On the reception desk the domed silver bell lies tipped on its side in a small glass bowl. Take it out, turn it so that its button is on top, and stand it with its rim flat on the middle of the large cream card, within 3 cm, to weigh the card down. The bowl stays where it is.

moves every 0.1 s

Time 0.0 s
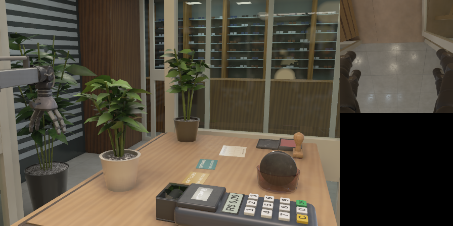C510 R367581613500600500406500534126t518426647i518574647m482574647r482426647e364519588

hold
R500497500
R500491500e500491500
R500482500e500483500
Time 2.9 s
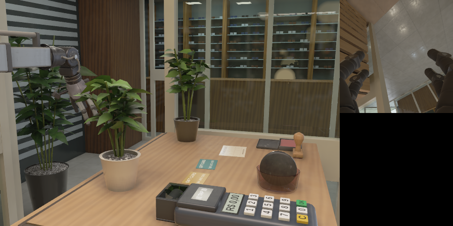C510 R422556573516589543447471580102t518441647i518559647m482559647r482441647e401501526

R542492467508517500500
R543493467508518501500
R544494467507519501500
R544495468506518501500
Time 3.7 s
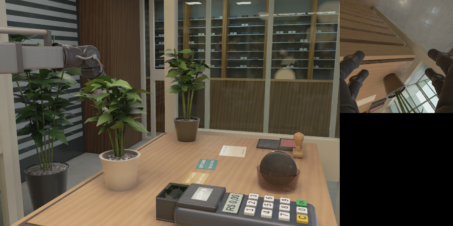C510 R458551546536582546493454588103t518441647i518559647m482559647r482441647e420501499

R544497471505518503500
R546498470505519504500
R547499470505519504500
R547499470504519504500
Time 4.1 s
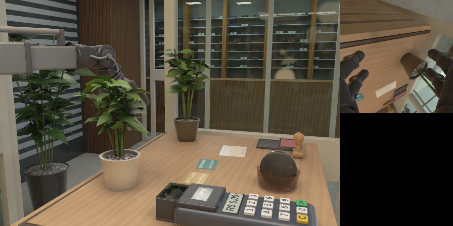C510 R477551534543580541518448583103t518441647i518559647m482559647r482441647e433501491

R546500472504518504500
R547501471504518504500
R546502472504518505500
R546502473504518505500
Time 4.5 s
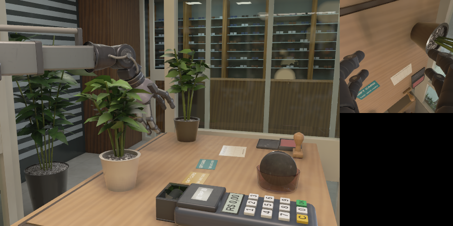C510 R496551522547581535542445572103t518441647i518559647m482559647r482441647e447501484

R548502472505518506500
R548502472506518506500
R548502471506517507500
R547502472507517507500
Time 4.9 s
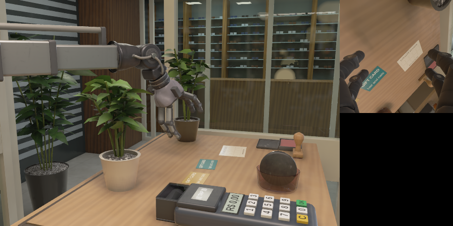C510 R516552510547583530563445554103t518441647i518559647m482559647r482441647e464501478

R547502471507516507500
R546502472508516507500
R547502471509515507500
R547501471509515508500
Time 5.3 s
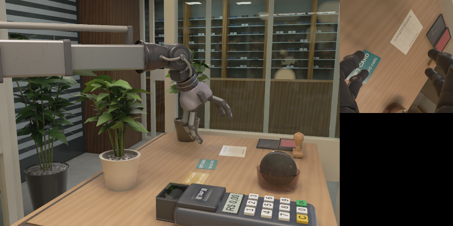C510 R535553498545584530579447532103t518441647i518559647m482559647r482441647e483501468

R547501470510515508500
R545500471510514508500
R545501468509514508500
R544502467508514509500
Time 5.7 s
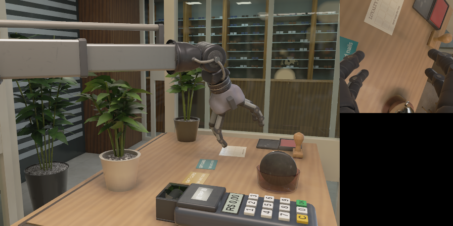C510 R554553485541585533589454508103t518441647i518559647m482559647r482441647e503501456

R539504467506513510500
R533505469504512511500
R522505477501509509500
R514504484500506506500
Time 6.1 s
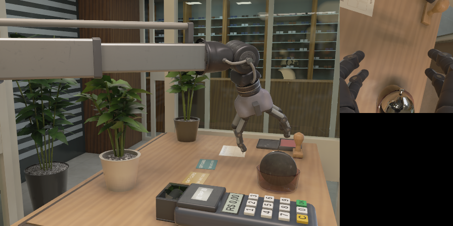C510 R565555474534589532594467492103t518441647i518559647m482559647r482441647e520501447

R506502492499503503500
hold
R500501500500500500500
hold
